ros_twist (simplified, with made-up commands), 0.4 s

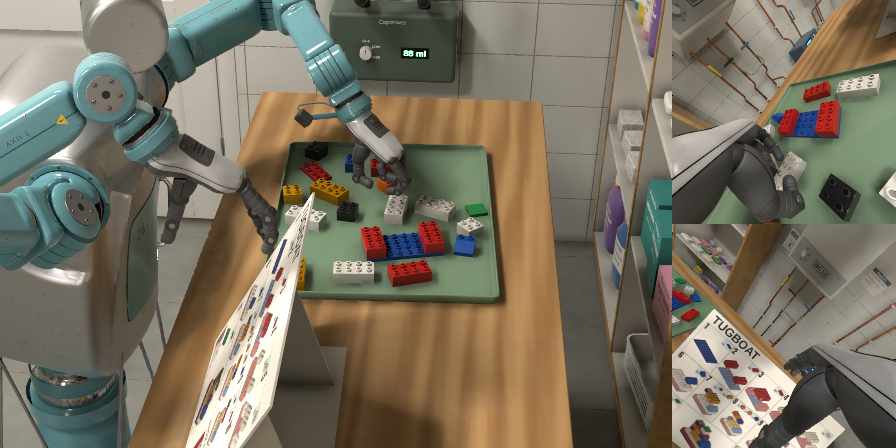R 370 -392 320, 0 0 -100, 100 0 0, 96, tips 15 -12 123, 21 106 124, 4 106 125. L 526 165 50, 0 0 -100, -89 46 0, 14, tips 18 -26 106, 17 -68 107, 6 -43 74. Base. Camera 620 -1457 1036, -9 84 -54, 100 10 -1

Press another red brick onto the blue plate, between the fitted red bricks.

right_twist: {linear: {x: 0.000, y: 0.000, z: 0.000}, angular: {x: 0.00, y: 0.00, z: 0.00}}
right_gripper: {position: 0.096}
right_thumb: {thumb_x: 0.000, thumb_y: 0.000, thumb_z: 0.000}
right_index: {index_x: 0.000, index_y: 0.000, index_z: 0.000}
right_middle: {middle_x: 0.000, middle_y: 0.000, middle_z: 0.000}
left_twist: {linear: {x: 0.005, y: 0.110, z: 0.005}, angular: {x: 0.00, y: 0.00, z: -0.69}}
left_gripper: {position: 0.015}
left_thumb: {thumb_x: 0.000, thumb_y: 0.000, thumb_z: 0.000}
left_index: {index_x: 0.000, index_y: 0.000, index_z: 0.000}
left_middle: {middle_x: 0.000, middle_y: 0.000, middle_z: 0.000}
cmd_vel: {linear: {x: 0.000, y: 0.000}, angular: {z: 0.000}}
